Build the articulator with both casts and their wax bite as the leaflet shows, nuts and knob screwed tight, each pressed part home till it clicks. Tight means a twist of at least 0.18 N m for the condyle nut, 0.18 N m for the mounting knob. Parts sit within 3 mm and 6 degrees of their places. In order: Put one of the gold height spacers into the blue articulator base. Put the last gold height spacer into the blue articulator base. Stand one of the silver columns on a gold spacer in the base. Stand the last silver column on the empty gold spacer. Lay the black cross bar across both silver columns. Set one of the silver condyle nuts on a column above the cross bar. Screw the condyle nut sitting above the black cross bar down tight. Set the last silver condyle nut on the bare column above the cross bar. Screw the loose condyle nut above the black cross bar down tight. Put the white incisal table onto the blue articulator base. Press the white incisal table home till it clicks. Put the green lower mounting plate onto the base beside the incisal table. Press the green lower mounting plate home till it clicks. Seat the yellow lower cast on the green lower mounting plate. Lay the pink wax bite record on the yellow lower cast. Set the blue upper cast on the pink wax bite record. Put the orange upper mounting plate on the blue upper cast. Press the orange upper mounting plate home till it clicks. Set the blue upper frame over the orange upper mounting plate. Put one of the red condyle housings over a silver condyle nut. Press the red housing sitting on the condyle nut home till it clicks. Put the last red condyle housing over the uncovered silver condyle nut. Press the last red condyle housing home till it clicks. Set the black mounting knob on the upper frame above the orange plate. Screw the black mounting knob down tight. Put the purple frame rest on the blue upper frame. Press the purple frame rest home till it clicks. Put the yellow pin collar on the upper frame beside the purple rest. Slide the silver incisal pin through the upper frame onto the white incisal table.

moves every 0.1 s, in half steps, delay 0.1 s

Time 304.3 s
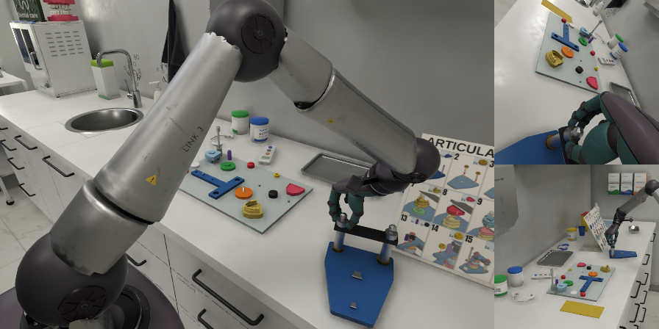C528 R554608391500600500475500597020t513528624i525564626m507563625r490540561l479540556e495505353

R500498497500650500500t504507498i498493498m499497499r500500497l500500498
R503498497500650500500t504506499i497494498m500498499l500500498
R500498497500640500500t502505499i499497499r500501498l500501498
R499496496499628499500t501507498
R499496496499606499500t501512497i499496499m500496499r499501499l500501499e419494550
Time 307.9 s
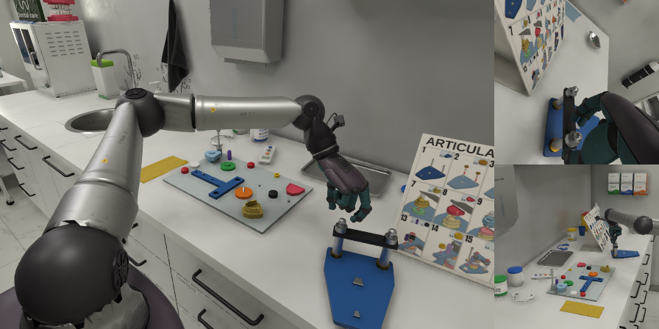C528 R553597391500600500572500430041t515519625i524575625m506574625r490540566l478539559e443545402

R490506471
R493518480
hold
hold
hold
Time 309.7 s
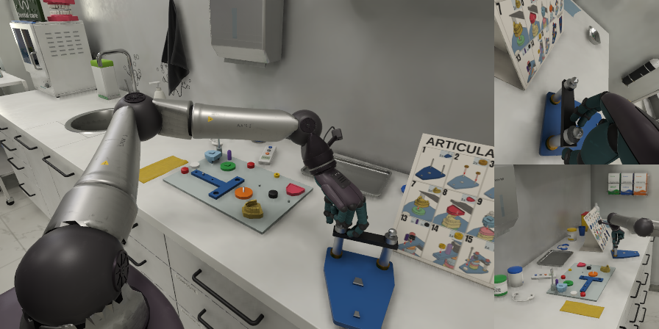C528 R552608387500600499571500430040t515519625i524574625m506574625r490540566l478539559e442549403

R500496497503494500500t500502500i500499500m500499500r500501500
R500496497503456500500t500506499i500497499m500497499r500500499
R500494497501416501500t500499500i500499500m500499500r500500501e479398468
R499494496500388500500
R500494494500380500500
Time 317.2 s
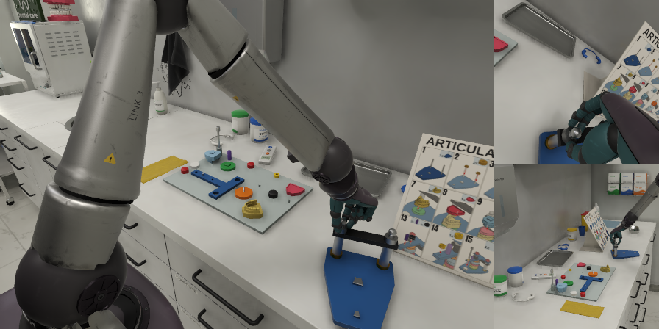C528 R552608386498600500582501558018t513529624i523563625m506562624r490540560l479540554e473493353

R497498503500572497500
R497498503500570497500t505510497l500501498
R497498503499572499500e378622661
R497498503499578499500t505511497i499493498m499497499r500501499l500501499
R498496504499590499500
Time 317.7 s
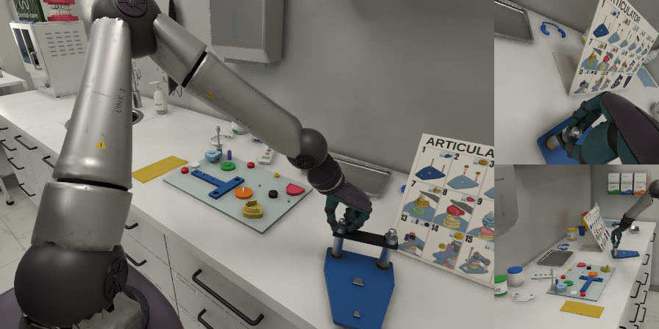C528 R552608386498600500600502507018t514530623i523563625m506562624r490541557l478541551e451509381

R498496504499598499500
R500496503497580497500m500497499r499501499
hold
hold
hold
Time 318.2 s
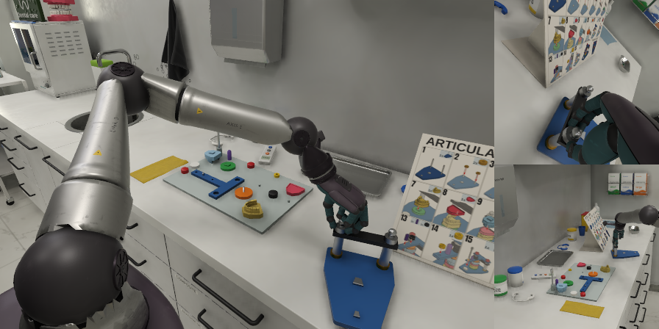C528 R552608386500600500593500463018t513530623i524563625m506562624r490542556l478542551e440535398

Rt507511497r500501500
hold
R500498500500506500500
R501498501500540500500e501562523
R500498503500576500500t508511497m500496498
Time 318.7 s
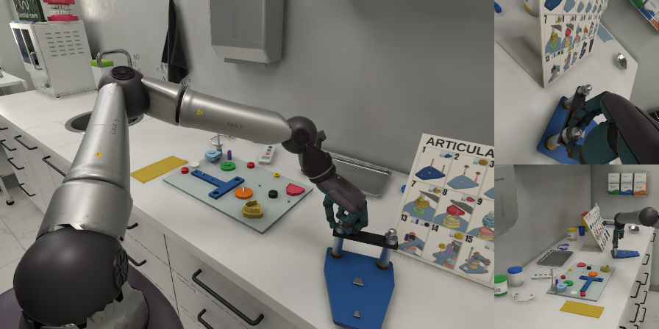C528 R552608386499600500591501458018t513530623i524563625m506562624r490543556l478542551e439537399

R501498501499578499500
R500498500499554499500
hold
hold
R500498500500504500500t509512497m500495498
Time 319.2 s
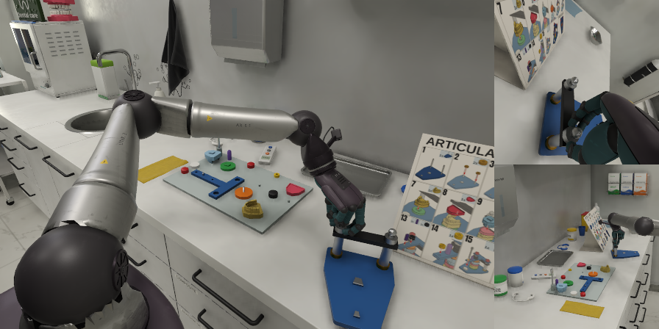C528 R552608386500600500572500430018t513529623i524563625m506563624r490543556l478542551e442548403

hold
hold
Rt507509498i499495498m500496498
R501496499500494500500t500504499i500498499m500498499
R500494497500458500500t494499500i500501500m500501500e482464489
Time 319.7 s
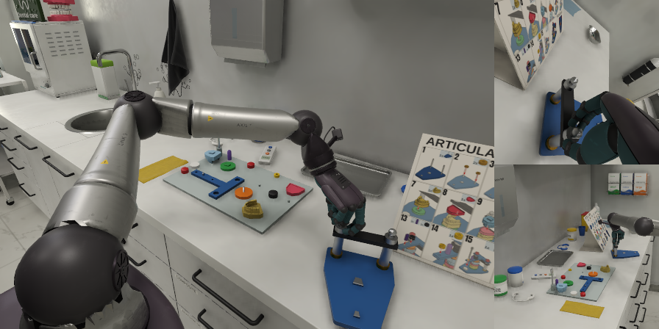C528 R552608387500600500571500430019t519530624i524563625m506563624r490543556l478542551e442548403

R500494497500416500500t494496500i500503500m500503500
R500494497500388500500t496495500i500505500m500504500
R499494496500380500500t498493500i500508500m500507500r500500503l500500502e528308411
R500496494500386497500t501495500r500499504l501498505
R500500494500396497500r500498507l500499503
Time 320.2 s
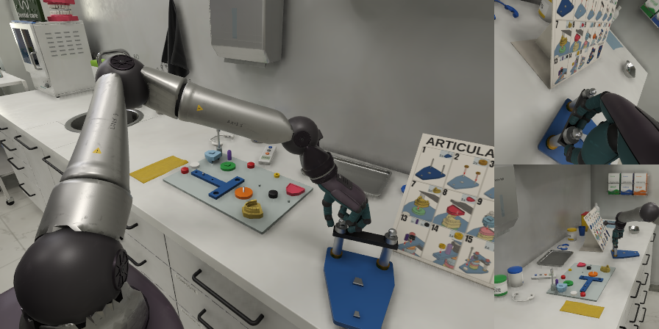C528 R552607387498600500599502487034t513522624i524571625m506571625r490542559l478541553e444522391

R499500496500406497500l501498505
R499498499500414497500r500500503e625362328
R500496500500420497500m500501501r500500502
R501494501500426497500r500500502l500500502
R501494501500440497500
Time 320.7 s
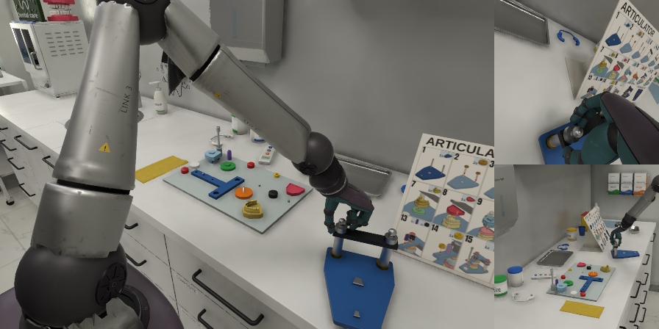C528 R552608386498600500592502538036t514521624i524572625m506571625r490541564l479539558e463498366

R500494500501460499500r500499501
R500496500r500499501
hold
Rt501511501i500489501m500488500
hold
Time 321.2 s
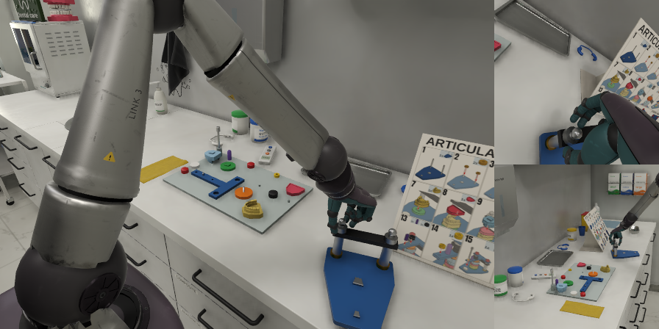C528 R552608387499600500582501558033t515523624i524571626m506570626r490540566l478539559e472493354

Rt500510500i500492500m500494499
Rt500501499m500499499
Rt501509497i499495498m500496498r500500499l501500499
Rt502517495i498491497m500491497r500500497l501500497
Rt502519494
Rm500492497r500500497
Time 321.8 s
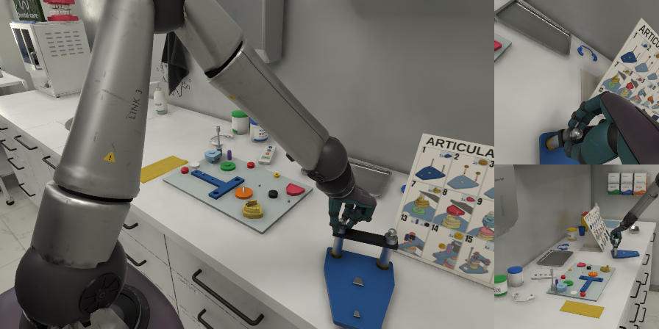C528 R552608387499600500582501558018t515529624i524562625m506563625r490540564l479539557e472493354

R499498499501508499500i499491497m500491496r500500497l501500498
R499498499500524500500t501518494l501501498
R499498499500540500500t501519494r500500497l500500498
R499498499500548500500i498491497r500500497l500500498
R499498499500552500500
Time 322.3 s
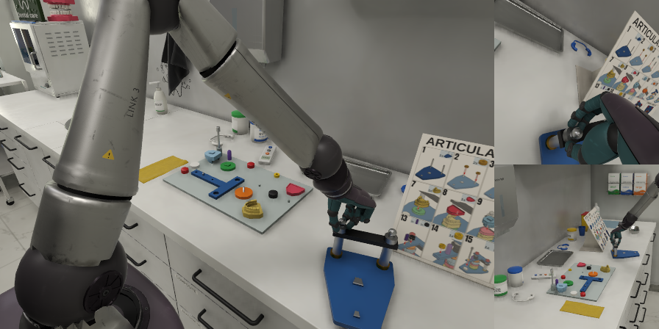C528 R552608387499600500588501547018t514530624i525562625m507563625r490540560l479540554e470494356

R500498497499552499500t505521493i498490497m499490496r500501498l500501498
R500498497499552499500m499489496r500501498
R500498497499552499500t508521494
R500498497500554500500t509520494r500501499l500501499
R500496500501558499500
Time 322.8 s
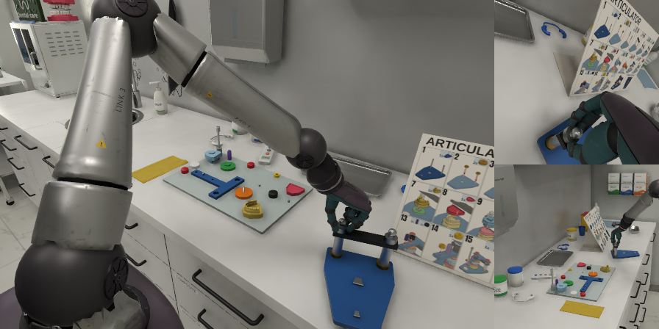C528 R552608386499600500599501511016t511531624i525562625m506562625r490541557l478541552e452507379

R499498501501568499500t510520493i497489496r499501499l500501499e417648614
R499498501500582497500
R498500504499578499500
R498498504499556499500t512520493i497488496m500494497r500502499
hold
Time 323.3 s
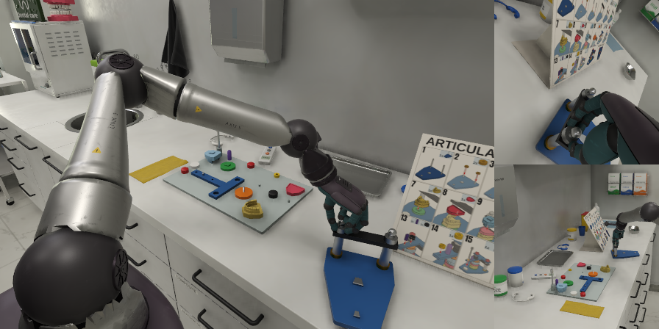C528 R552608386500600500594500466014t509532623i525562625m506560624r490542556l478542551e439534398

Rt515519494i496487496m500493497
hold
Rt516519493i496486495
hold
R501500501501512501500
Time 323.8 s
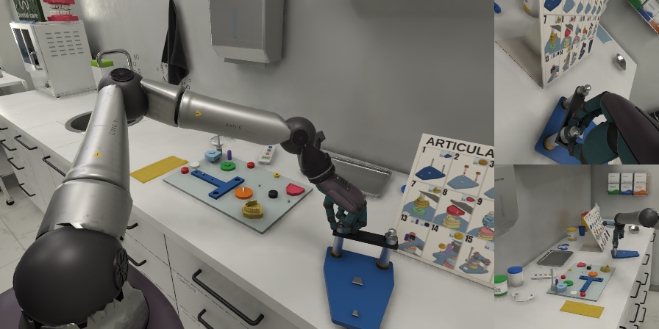C528 R552608386501600499592499461012t515532623i523564626m506555622r490543556l478542551e439537399

R501500501501532501500t509518494
R503500500501552501500
R501500501501564501500
R503500500501558501500
R501500499501540501500
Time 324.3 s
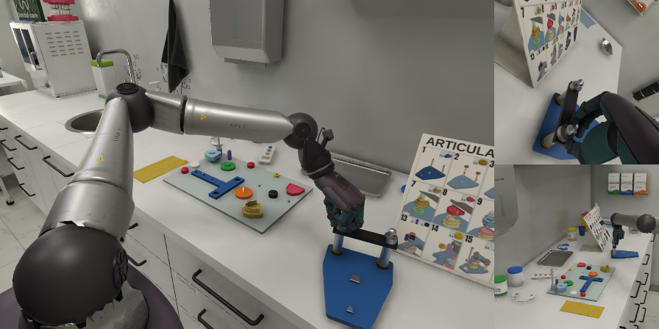C528 R551608387500600500577500437010t514533623i523563626m506553622r490543556l478542551e440547402

hold
R504500499t508518494i499487496m500498500
Rt505514495e507508502
Rt505514495m500498499
Rt500510497i500493498m500499500
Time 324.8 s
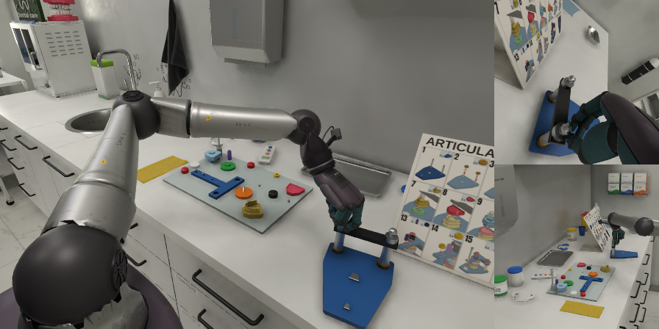C528 R551607386500600500571499430000t518544620i522555624m506552622r490543556l478542551e441549403

Rt499500501i500497500m500501502
Rt499497501i500499500m500503502r500500501l500500501
R501506501501500501500t499488503i501507501m500511503r500499502
Rt499478503i501516501m500518502r500498505l501499504
Rt499476504i501518501m500519502r500498509l501498505
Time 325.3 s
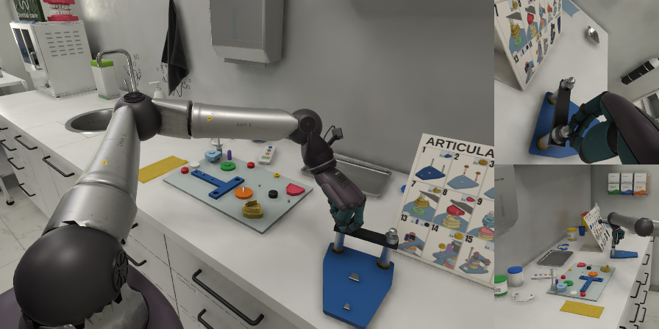C528 R552607387501600500571499429008t514539622i524562625m506562625r490542558l478542552e442549403

Rt501476503r500498507
Rt500489501
Rt500497500r500500502l500500502
Rt500502500
Rl500500502
hold
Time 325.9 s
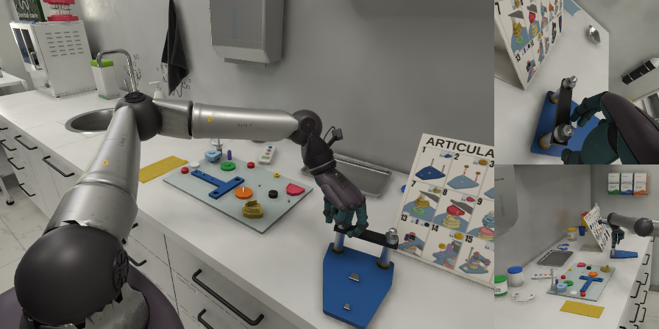C528 R552608387500600500571500429040t515519625i524574626m506575626r490540566l478540558e442549403

R500486497
R500460497l500499501
R505442506500510500500
R513438521500526500500l501499501
R515454526500534500500
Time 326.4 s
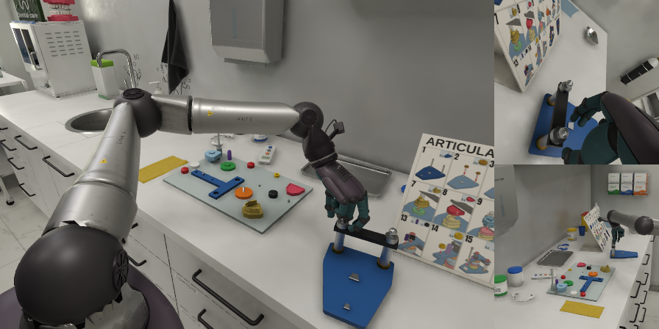C528 R552601388500600500568500427040t515519625i524574626m506575626r490540566l478539560e443547402

R514472519
hold
hold
hold
hold
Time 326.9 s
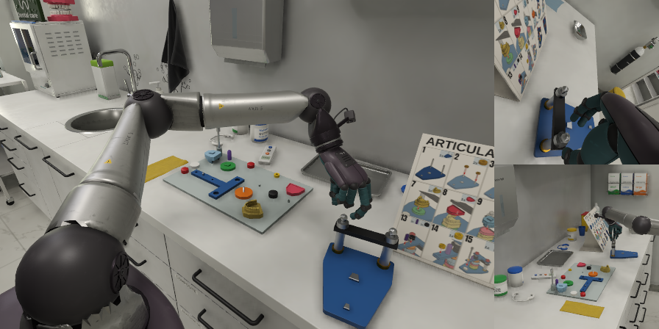C528 R554598391500600500559500419040t515519625i524574626m506575626r490540566l479539560e447548403

hold
hold
hold
R501498499
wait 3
R500528497e500524506
R499556496
R499564496
